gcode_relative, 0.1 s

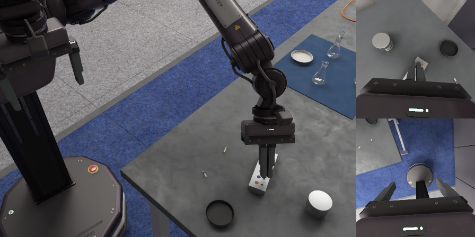R 373 51 294, 0 0 -100, 0 -100 0, 110. L 640 404 49, 48 -31 -82, -54 -84 0, 3. Camera 896 -31 715, -56 40 -72, 58 81 0

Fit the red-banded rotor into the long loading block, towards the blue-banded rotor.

T2 G91 G1 X-2.0 Y3.2 Z2.1 A0.0 B0.0 C0.0 S0.0
